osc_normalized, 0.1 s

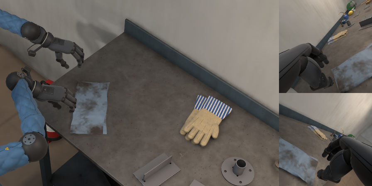R 465 158 1021, 35 1 -94, 93 -11 34, 37, tips 17 20 124, 26 73 125, 6 73 124, -15 74 121. L 491 372 1022, 34 -9 -94, -94 8 -34, 37, tips 17 -20 123, 26 -74 124, 6 -73 125, -15 -73 121. Camera 544 -974 2427, 11 64 -76, 99 -8 8

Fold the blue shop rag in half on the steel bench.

[0.000, 0.000, 0.000, 0.000, 0.000, 0.000, 0.24, 0.000, 0.000, 0.000, 0.000, 0.000, 0.000, 0.000, 0.000, 0.000, 0.000, 0.000, 0.000, 0.000, 0.000, 0.000, 0.000, 0.000, 0.000, 0.22, 0.000, 0.000, 0.000, 0.000, 0.000, 0.000, 0.000, 0.000, 0.000, 0.000, 0.000, 0.000]
